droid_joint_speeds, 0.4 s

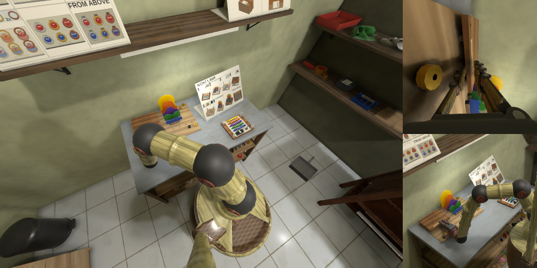R joints -35 31 57 76 52 -67 75, 702 223 34, 95 -23 -22, 22 -1 97, 22. Torso joints 193. Base. Camera 38 162 870, 46 -26 -85, -49 -87 1

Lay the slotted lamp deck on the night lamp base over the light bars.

[0.01, 0.01, -0.01, -0.01, 0.00, 0.00, -0.01, 1.00, 0.000, 0.000, 0.000, 0.000]
